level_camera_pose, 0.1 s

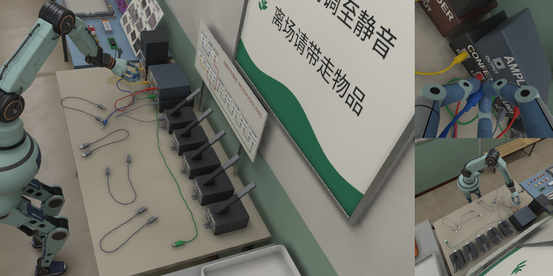R -192 1244 1716, 75 58 31, 59 -39 -70, 7, tips 0 -14 146, 5 3 143, -11 8 146. Base. Camera 1358, 9 69 72, 99 -13 0
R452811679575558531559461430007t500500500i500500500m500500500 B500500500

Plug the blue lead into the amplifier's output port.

R453811680575558531559461430000t500505498i501500501m504494497
